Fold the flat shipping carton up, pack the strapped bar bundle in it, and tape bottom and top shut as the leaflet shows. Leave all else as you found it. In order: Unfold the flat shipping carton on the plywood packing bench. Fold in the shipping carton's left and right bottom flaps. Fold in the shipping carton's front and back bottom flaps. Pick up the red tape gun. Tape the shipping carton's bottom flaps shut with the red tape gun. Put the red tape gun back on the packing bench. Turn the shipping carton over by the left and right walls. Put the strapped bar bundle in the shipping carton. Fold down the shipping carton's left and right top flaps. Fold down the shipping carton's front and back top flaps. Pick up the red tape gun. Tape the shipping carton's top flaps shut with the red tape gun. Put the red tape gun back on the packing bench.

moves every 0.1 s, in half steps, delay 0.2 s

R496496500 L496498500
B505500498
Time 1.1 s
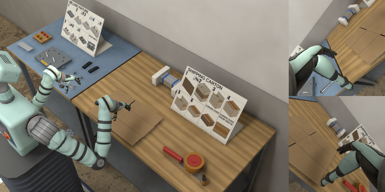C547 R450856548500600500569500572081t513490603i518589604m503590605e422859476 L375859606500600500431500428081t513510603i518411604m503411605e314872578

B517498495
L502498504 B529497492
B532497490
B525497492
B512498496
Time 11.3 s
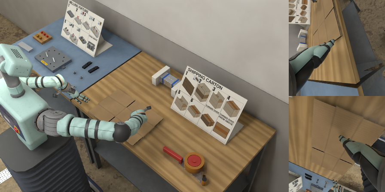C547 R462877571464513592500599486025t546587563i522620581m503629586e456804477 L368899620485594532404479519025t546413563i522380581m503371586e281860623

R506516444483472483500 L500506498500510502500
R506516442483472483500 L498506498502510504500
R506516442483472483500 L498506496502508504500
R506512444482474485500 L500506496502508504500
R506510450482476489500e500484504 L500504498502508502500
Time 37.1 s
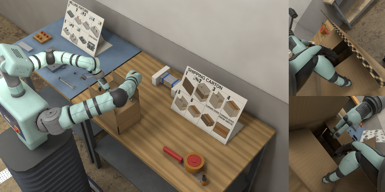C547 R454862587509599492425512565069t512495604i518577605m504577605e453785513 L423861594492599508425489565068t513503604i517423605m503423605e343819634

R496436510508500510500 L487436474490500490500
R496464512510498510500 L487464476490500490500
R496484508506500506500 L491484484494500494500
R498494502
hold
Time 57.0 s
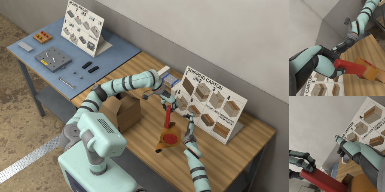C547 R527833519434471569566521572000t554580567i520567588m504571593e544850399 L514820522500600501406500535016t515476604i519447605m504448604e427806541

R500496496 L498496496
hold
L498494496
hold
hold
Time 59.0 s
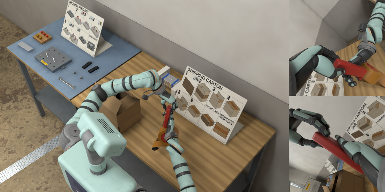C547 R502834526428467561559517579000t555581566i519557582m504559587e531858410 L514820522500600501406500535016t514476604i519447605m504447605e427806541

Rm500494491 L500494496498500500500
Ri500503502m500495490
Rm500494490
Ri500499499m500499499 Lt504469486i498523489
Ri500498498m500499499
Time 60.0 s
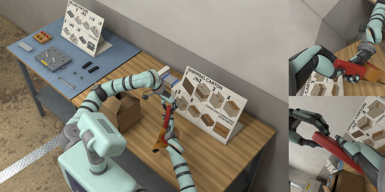C547 R502834526428466560559517579000t554581566i519552579m504545571e531858410 L513820522500600500406500535016t514476604i516447605m504448605e427806541

Ri500496496m500498495 L498494496t499501500i497500500m499500500
Ri500497496m500498495 Lt500501500i498499500m499499500
R498496498i500497496 L500496496502500500500t500501499i498498500m500497500
Ri500497496m500499495 Lt500500499i499497500m500497500
Rm500499496 Lt500503499i499494500m500494500
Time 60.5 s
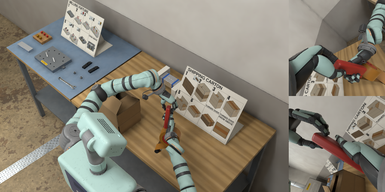C547 R502834526428466561559517579000t554581566i519547575m504543567e531859410 L513820522500600500406500535020t513480605i514446605m503447605e427806541

Lt499509499i501489500m500490500
Lt499514499i502486500m500486500
Rm500499496 Lt499511500
Lt500505500i503494500
Ri500498497 Lt500500501
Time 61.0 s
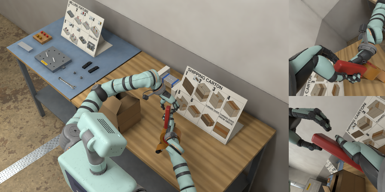C547 R502834526428466561559517579000t555580566i518546574m504542566e531859410 L514820522500600501406500535043t513490604i515434605m503434605e427806541

hold
Ri500498497 L498496498t500498500
Ri500498497 L498494498t500499500
Ri500498497 L498492496
L498488496
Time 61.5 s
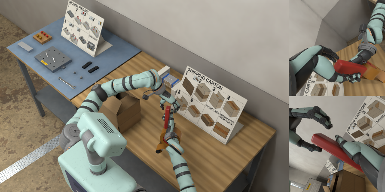C547 R502834526428466561559517579000t555580566i519545573m504542566e531859410 L514820522500600501406500535049t513492604i518430605m503430605e427806541

Ri500498497 L498476496
L498460498e512486496
L498442498e512474496
L500436496
Ri500498497 L500456496
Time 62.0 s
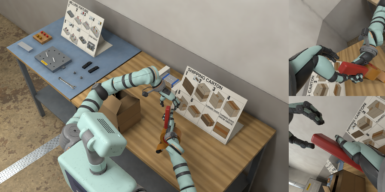C547 R502834526428466561559517579000t555580567i518544573m504542566e531859410 L514814522500600500406500535049t513491604i518430605m503430605e428803541

L498482496
hold
Ri500498496
hold
hold
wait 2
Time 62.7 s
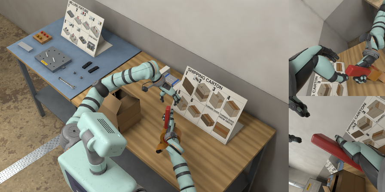C547 R502834526428466561559517579000t555580567i518543572m504542565e531859410 L514807522500600501406500535049t513491604i518430605m503430605e430798540

R498494498
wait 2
L498496496
R513494480500508498500 L496500498502496494500t500505500i500494500m500494500
R542488449502522496500e482532449 L494508502507492482500t500511500i500489500m500489500
R560486426504530496500e474540429 L492518504509488474500t500516500i500484500m500484501
R565490420504532496500i500498496e470540425 L492528504509486472500t500515499m500485500
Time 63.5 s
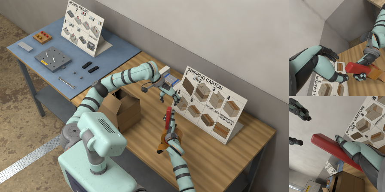C547 R505833523431466564562516576000t555580567i518543572m504542566e530860408 L514807522503600502406503533053t513493604i518427605m503428605e429798540

R565494420502528496500i500498495e470534429 L496540504509486472500i500492499
R567496422502526496500m500499496e472524431 L500554504509486474500i500497499
R567498424504526496500i500498495e478516431 L504566502507484474500
R567496424504524496500m500499495e484508433 L506574498507484474500
R567492422502520494500i500498495e492502436 L508580494505482474500
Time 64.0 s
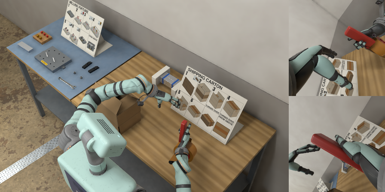C547 R524832502450466579581512557000t555580567i518542571m504541565e522870388 L514819524528595512405525521081t512510603i518412605m503411605e418814542

R569488424502518494500m500499495e498496438 L514582486503482476500
R570484426504516496500i500498495e506490442 L519582477501480480500
R570476428504514496500e516482444 L525578465499478484500
R572472432502514496500i500498495m500499495e524474447 L530558451492478490500
R572466434502512496500 L534526435488478498500
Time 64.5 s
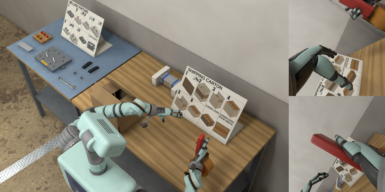C547 R544830482463465586591507542000t555580567i518541571m504541565e520870370 L518841521545587520411545505081t512510603i518411604m503411605e413840533

R572460436504508496500 L532494431484480507500
R572458438504506496500i500498495 L526470435481482517500
R570454442502504494500m500499495 L520458447483486521500
R570452444502502494500 L513456456483488523500
R570452444502500496500i500498495 L509460464485490526500
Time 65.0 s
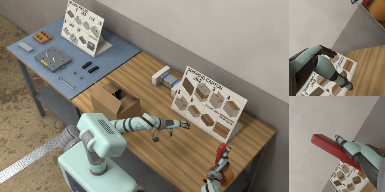C547 R564821464469463588594503535000t555580567i518541571m504540564e528860355 L527843504536592515409538482081t512510603i518411604m503410605e429852519

R570454444502498496500 L507466472485492528500e564448496
R566458446502496496500 L503474478487492528500e552442504
R560464448502496496500i500498495 L500482486489492528500e544444503
R541476461500496498500m500499495 L500488490491494522500e530456505
R517486483500498498500
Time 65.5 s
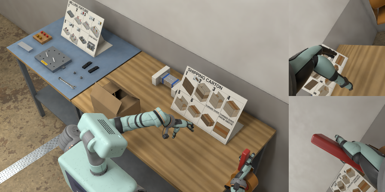C547 R584810448466461586593499537000t555580567i518540570m504540564e538840342 L529836496511599504405511470081t512510603i518411604m503410605e448840516

Ri500498495
L494496502500500500500
hold
hold
hold
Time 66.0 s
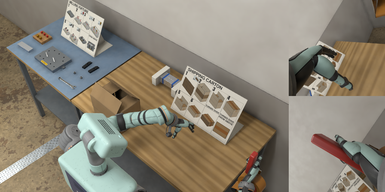C547 R589808445464461585592498538000t555580567i518540570m504539564e541833340 L529835495503600502405503468081t512510603i518411604m503410605e452834516

Ri500498495 L496496500
R494498502496500498500
L494496502
R494496502
hold
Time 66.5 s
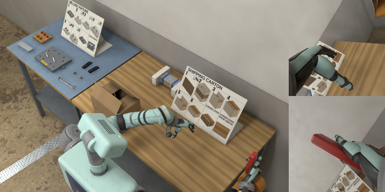C547 R589809445464462585593498538000t555580567i518540570m504539564e541833340 L529835495503600502405503468081t512510603i518411604m503410605e452834516

hold
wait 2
B500502500
B500508500
B500515500
B500523500
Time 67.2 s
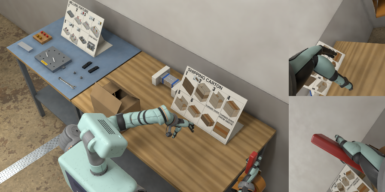C547 R588809445464462585593498538000t555580567i518540570m504539564e540833340 L529835495503600502405503468081t512510603i518411604m503410605e452834517

B500530500
B500536500
B500543500
B500549500
B500553499
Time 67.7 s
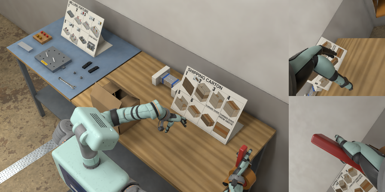C547 R578809455464462585592498538000t555580567i518540570m504539564e531833350 L519835505503600502405504468081t512510603i518411604m503410605e441834527

B500558499
B500562500
B500566500
B500568500
B500569500
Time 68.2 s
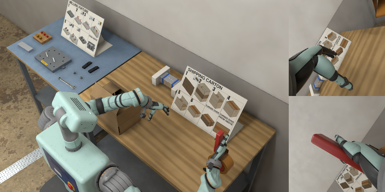C547 R557809476464462585593498538000t555580567i518540570m504539564e509833371 L498835526503600502405503468081t512510603i518411604m503410605e420834548

B500571500
B500571500
B501570500
B501569500
B500567499
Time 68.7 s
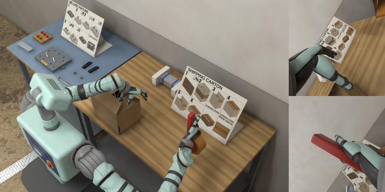C547 R530809503464462585593498538000t555580567i518540570m504539564e482833398 L470835554503600502405503468081t512510603i518411604m503410605e393834575

B500564499
B500560500
B500556500
B500551500
B500545500
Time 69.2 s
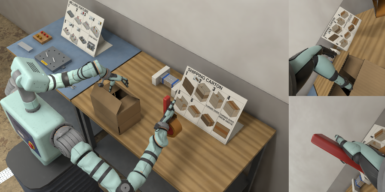C547 R504809529464462585593498538000t555580567i518540570m504539564e456833424 L445835579503600502405504468081t512510603i518411604m503410605e368834601

B500539500
B500533500
B500526500
B500519500
B500512500
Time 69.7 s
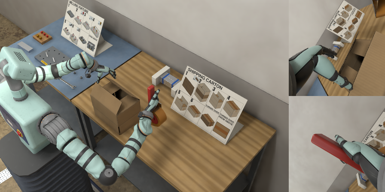C547 R487809546464462585593498538000t555580567i518540570m504539564e439833441 L428835597503600501405504468081t512510603i518411604m503410605e351834618

hold
hold
hold
hold
hold
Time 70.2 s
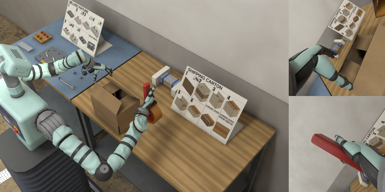C547 R483809550465462585593498538000t555580567i518540570m504539564e435833445 L424835600503600502405504468081t512510603i518411604m503410605e347834622

hold
hold
hold
hold
hold
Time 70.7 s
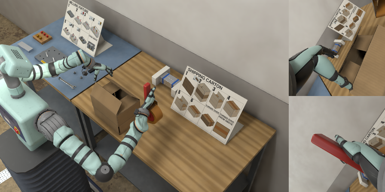C547 R483809550464462585593498538000t555580567i518540570m504539564e435833445 L424835600503600502405504468081t512510603i518411604m503410605e347834622

hold
hold
hold
hold
hold
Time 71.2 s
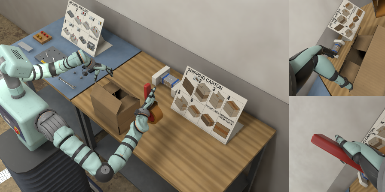C547 R484809549465462585593498538000t555580567i518540570m504539564e435833445 L424835600503600502405503468081t512510603i518411604m503410605e347834622

hold
hold
hold
hold
hold
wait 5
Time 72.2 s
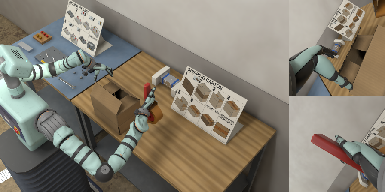C547 R484809550465462585593498538000t555580567i518540570m504539564e435833445 L424835600503600502405503468081t512510603i518411604m503410605e347834622

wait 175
R475496519 L498506498
R457498539500502498500 L502516494
R444506552m500499495 L502520494
R438512554500500498500i500498495 L500524496e496504502
R449508544500500496500 L498542498
R463504531m500500494 L498560500
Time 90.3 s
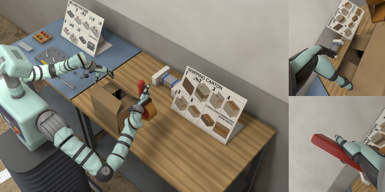C547 R475811558465461585593497537000t555580567i518539570m504539564e434841449 L425839599503600502405503468081t512510603i518411604m503410605e347836621

R477508517 L498562498500500500500
R486514508i500498495 L498554500
R488516506 L498548502
R488514510 L498544502
R488512514m500500494 L498538504
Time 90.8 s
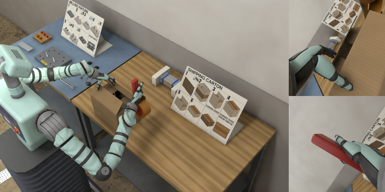C547 R468815565465461585593496536000t555580567i518539570m504539563e431850456 L426854599503600502405503468081t512511603i518410604m503410605e342843620

R485508516 L500534506
R483502517 L500528506t501498501
R479498519 L496522504
R473496525i500498495 L496516502m500501501
R469496531 Lt502499500i500501500
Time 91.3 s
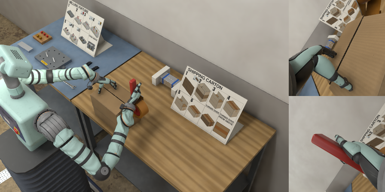C547 R465818568465461585593496536000t555580567i518539570m504539563e429854459 L427861600503600502405504468081t512511603i518411604m504410605e340846619

R465494535 Li501500500
R465490535i500498494m501500495 Li500499500
R469480529498500498500m501500495 Li500499500
R475468523496500496500m501500494 Lt503499501
R473460527492500494500i501499493 Lm500500501
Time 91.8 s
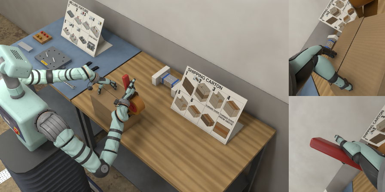C547 R457818576465464586593495536000t555580567i518537570m504538563e427859466 L427862600503600502405504468081t511511603i518410604m503411605e339846619

R467456533490498490500
R461464539486498488500e531478527 Lt504498500
R457478543482500485500i500499492e529478529
R453494544481500481500e527480531 Lm501500501
R450508546479498479500m500500494e523484533 Lt504498501
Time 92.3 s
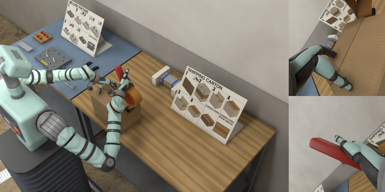C547 R450810584461481590592488538000t555580567i518536570m504537563e434854471 L427862600503600502405504468081t512511603i518411604m503411605e339846619

R450516548481498481500e517490539 Lt505498501
R452522548483500483500e511496542 Lt504497501
R457522545484500485500e503504542
R459520541488500490500e499508542 Lt504496501
R461520537490500492500e497508538 Lt504495501
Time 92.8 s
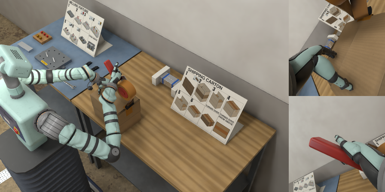C547 R437816596459508591588477541000t555580567i518536569m504536562e441849480 L427862600503600502405503468081t513511603i518411604m504411606e339846619

R465520533490500492500e495508536 L496500500
R475516525492500494500e495506528 L496478498502500494500
R483510515494500496500e495506518 L498454498504500488500t503498500m499501500
R492504506e496506508 L498460498502500490500t498502500
Re494508500 L496482498t497504500
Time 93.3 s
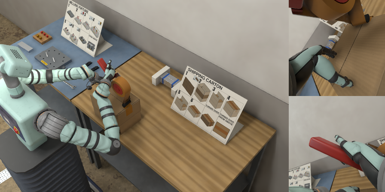C547 R429822605461523589586473544000t555580567i518536569m504536562e441849490 L426859600506600503405506469081t516506604i518411604m504410606e339846619

Lt496504500m500500499
hold
hold
hold
hold
L498498502
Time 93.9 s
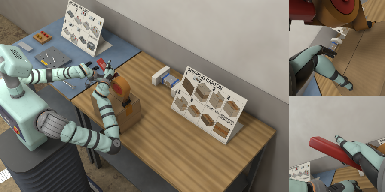C547 R429822606461524589585473545000t555580567i518536569m504536562e441849491 L426856600509600503405509469081t513511603i518411604m503411605e339845620

hold
hold
hold
R492504506500500500500 L466484493506500486500
R486510510498500496500e496506512 L434474484511500472500
R484514511496500494500e496506512 L425486466511500466500
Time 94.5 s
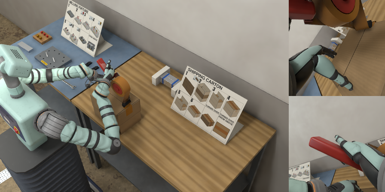C547 R429822606461525589585473545000t555580567i518536569m504536562e441849491 L426856600510599504406511469081t513510603i518411604m503411605e339845620

R484514513494500496500e496506514 L428504448511500464500
R486514514496500496500e496504514 L438526442513500462500
R486514512496500496500e496504512 L450544450513500464500
R488514510494500496500e496504512 L469560469511500466500e426526498
R488516512496500496500e496506512 L488568486511500466500e438514504
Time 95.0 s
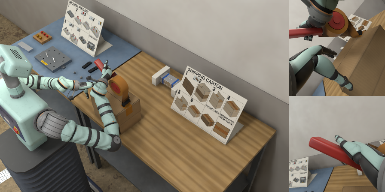C547 R425827609464534587583470547000t555580567i518536569m504536562e441849495 L408857589542589515415545472081t513510603i518411604m503410605e320858620

R488516514496500496500e494506512 L498558498509502470500
R486516514494500496500e494506514 L502544502507502476500
R477520521494500496500e487510524 L502528500504502486500
R465522531494500496500e483514537 L500514498
R457520541496500496500e474516549
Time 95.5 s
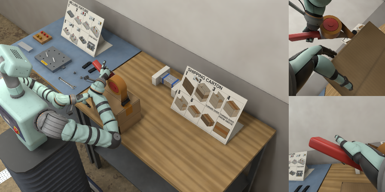C547 R422833613467543584581467549000t555580567i518536569m504536562e441848499 L407871587564574522430568477081t513510603i518410604m503410605e306862619

R450516548498500496500e468518555 Li500503501
R450508550500500500500e464516557 L500502500m501504502
R452500548e462514553 Li501504502m501505502
R453498544e462512551 Li501505502
R453496544e460510549 Li500506502m500506502
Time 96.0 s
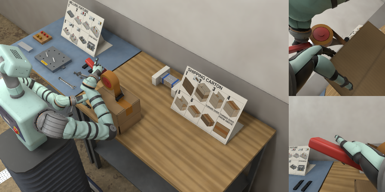C547 R410837626470550581579466551000t555580567i518535569m504536562e435851514 L407872587565572522431569477081t513510603i517408603m503407604e305863619

R452496546e458508547 Li500506502m500507502
R450498546504500504500e458502547 Li500506502
R448506550500500500500e456498549 Li500506502m501507501
R444514554496500496500e452492552 Lm501507501
R440524558490500492500e450484556 Lm501508501
